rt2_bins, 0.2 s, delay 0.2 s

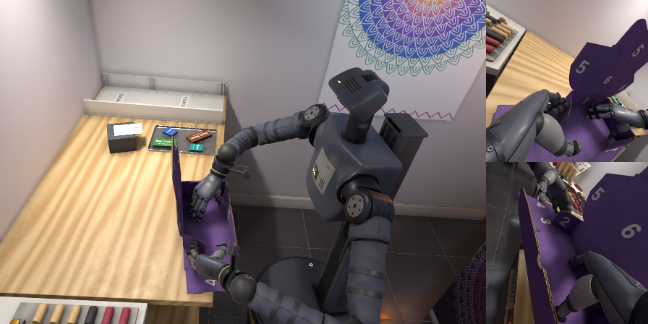R 484 -52 864, 4 2 -100, 71 70 4, 96, tips 16 -16 121, 21 106 124, 4 106 125, -13 107 122, -27 102 104. L 499 144 916, -17 -93 -33, -98 13 15, 70, tips 15 -5 125, 21 -91 125, 4 -89 126, -12 -90 121, -28 -91 108. Base. Camera 587 858 1834, -18 -76 -62, -98 15 9

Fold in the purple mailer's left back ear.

0 128 128 128 128 128 128 1 128 128 128 128 128 128 128 128 128 128 128 128 128 128 128 134 105 128 129 133 140 72 128 128 128 128 129 128 128 128 128 128 128 128 128 128 128 128 128 128
